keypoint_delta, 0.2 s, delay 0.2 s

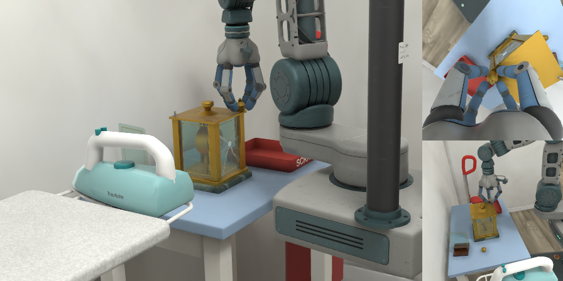R 53 367 1676, 0 100 0, -83 0 55, 31, tips 0 -25 157, 25 0 157, 0 25 158, -25 0 157. Base. Camera 560, -1 26 96, 100 4 0

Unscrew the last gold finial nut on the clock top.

R500500501459499472542499527t500500500i500500500m500500500r500500500 B500500500
